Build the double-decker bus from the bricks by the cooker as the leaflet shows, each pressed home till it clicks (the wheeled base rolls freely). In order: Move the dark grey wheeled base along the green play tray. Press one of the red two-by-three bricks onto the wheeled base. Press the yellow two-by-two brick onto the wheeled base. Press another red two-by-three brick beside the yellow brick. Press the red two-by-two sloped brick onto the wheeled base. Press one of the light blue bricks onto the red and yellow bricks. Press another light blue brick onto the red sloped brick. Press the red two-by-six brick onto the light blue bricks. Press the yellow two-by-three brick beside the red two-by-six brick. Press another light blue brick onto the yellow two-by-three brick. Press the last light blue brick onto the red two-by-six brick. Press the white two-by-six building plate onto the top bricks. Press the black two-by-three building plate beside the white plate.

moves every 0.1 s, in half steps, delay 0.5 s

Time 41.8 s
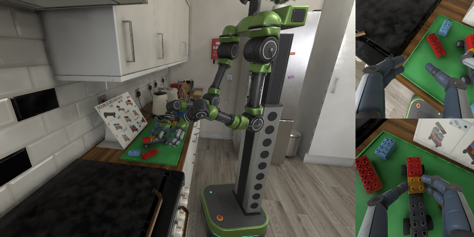C521 R458625493433574494470481593023t500482643i512522646m488523646e558585565 L487611454444578474468509594042t500531645i512471647m488471647e601593479

R502498506t500499500i500501500m500501500
Rt500498500i500503500m500502500
R503498503t500498500i500504500m500503500
R504496505t500493500i500507500m500507499
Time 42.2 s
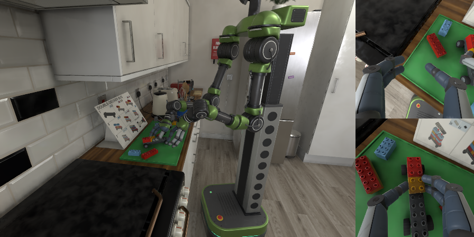C521 R458625493433574494470480593023t500482643i512522646m488523647e558585565 L487611454444578474468509594042t500531645i512471647m488471647e601593479

R504486505t500490501i500507500
R504478505t500492502i500504501m500504500
R506464508
R513458515t500502501i500496500m500496500
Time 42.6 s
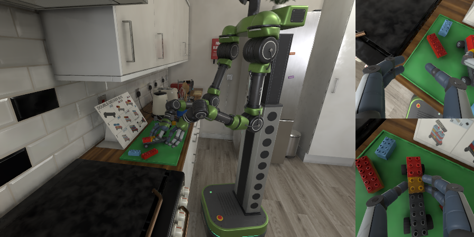C521 R458625493436576492469484594029t500479643i512524646m488525647e558585566 L487611454444578474468509594042t500531645i512471647m488471647e601593479

R530460538499504498500t500506499i500495499m500495499
R547470562499506498500t500502500i500497500m500497500
R565482586499508498500t500506499i500495499m500495499
R575494601499508498500t500513497i500489498m500490498
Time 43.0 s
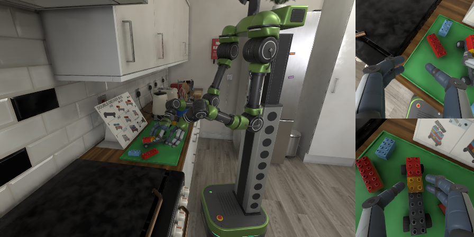C521 R459623494436576492469484594045t500469645i512531647m488531646e559586566 L487611454444578474468509594042t500531645i512471647m488471647e601593479

R581502607497508497500t500499501i500501501m500500501
R581508607499510496500i500504501
R581512607500510497500t500492502m500505501
R582514606500510497500
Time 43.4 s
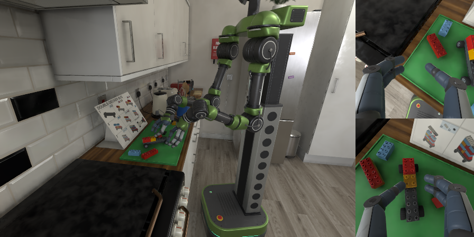C521 R464617500436577493471485594037t500473645i512527646m488527646e565589572 L487611454444578474468509594042t500531645i512471647m488471647e601593479

R582516606500510497500
R582516606500510497500
R581518604500508497500
R581518604500508497500
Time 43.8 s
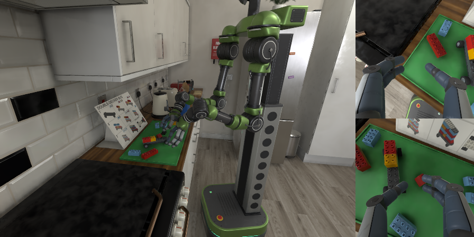C521 R477617518437578495475486596034t500474645i512525647m488525647e580593583 L487611454444578474468509594042t500531645i512471647m488471647e601593479

R577518603500508497500
R574516597499510498500
R567514585499508498500
R557510570499508498500
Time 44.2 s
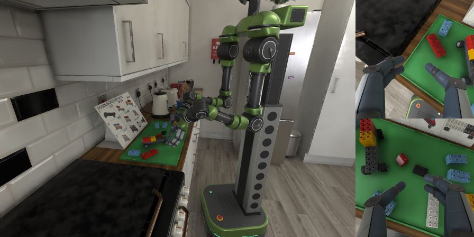C521 R490620535438579498480487597038t500472646i512527647m488527646e598593593 L487611454444578474468509594042t500531645i512471647m488471647e601593479

R540506550
R526504533
R513500518502502499500
R506500508
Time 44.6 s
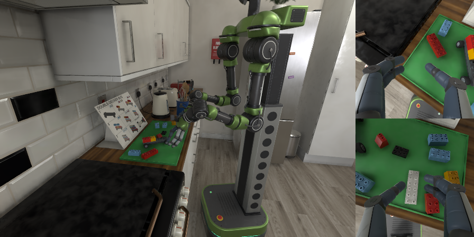C521 R503623552439580500484488598038t500472646i512527647m488527646e617588597 L487611454444578474468509594042t500531645i512471647m488471647e601593479

hold
hold
hold
hold
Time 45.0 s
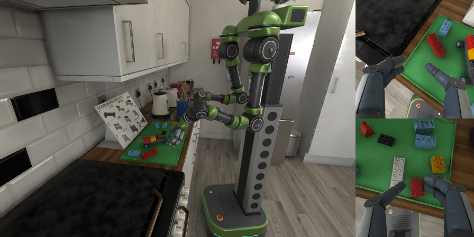C521 R509624561440580501487488598038t500472646i512527647m488527646e624586596 L487611454444578474468509594042t500531645i512471647m488471647e601593479

hold
R501506502
R501516502
R501532502
R504540502
R504538502
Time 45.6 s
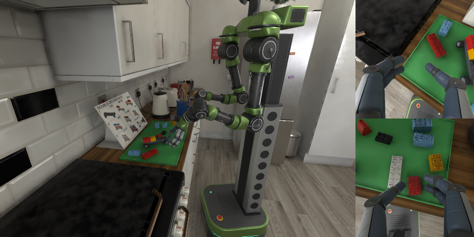C521 R510624561440580502487488598038t500472646i512527647m488527646e624586596 L487611454444578474468509594042t500531645i512471647m488471647e601593479

R504528502
R503516500
hold
hold
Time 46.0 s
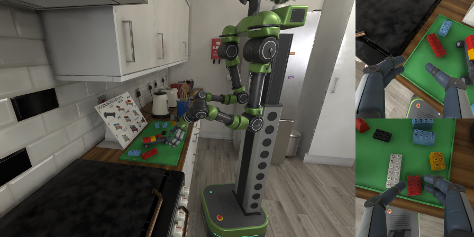C521 R510629562440580502487488598038t500472646i512527647m488527646e625586596 L487611454444578474468509594042t500531645i512471647m488471647e601593479

Rt500504500i500496500m500496500
Rt500505500i500490500m500490500
R500500500t500505500i500495500m500496500
Rt500505500i500495500m500495500
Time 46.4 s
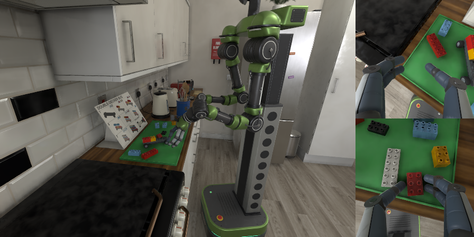C521 R510632562440580502487488598038t500472646i512527647m488527646e625585596 L487611454444578474468509594042t500531645i512471647m488471647e601593479

Rt500506498i500496499m500496499
Rt500517494i500487496m500487496
Rt500527487i500479491m500479491
Rt500527486i500477490m500477490
Rt500526488i500479492m500475490
